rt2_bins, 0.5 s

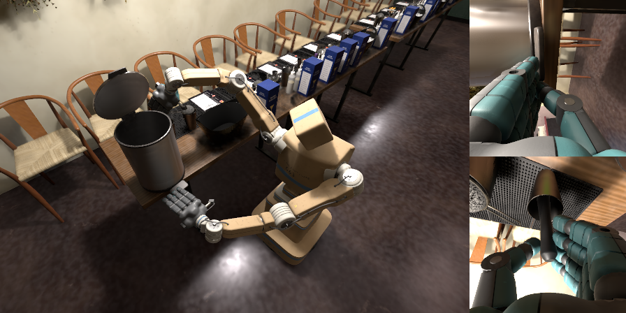R 469 -725 221, 15 -51 -85, 96 27 1, 18, tips 0 -24 179, 43 19 184, 14 19 184, -14 19 184, -43 19 184. L 704 -331 2, 6 -99 -15, -2 15 -99, 0, tips 0 -15 179, 43 -25 197, 14 -25 197, -14 -25 197, -43 -25 197. Camera 902 283 964, -47 -48 -74, -71 71 -1

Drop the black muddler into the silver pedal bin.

0 123 140 198 104 132 182 250 128 128 128 128 128 128 128 127 128 128 128 128 128 128 128 128 128 128 128 128 128 255 128 128 128 128 128 128 128 128 128 128 128 128 128 128 128
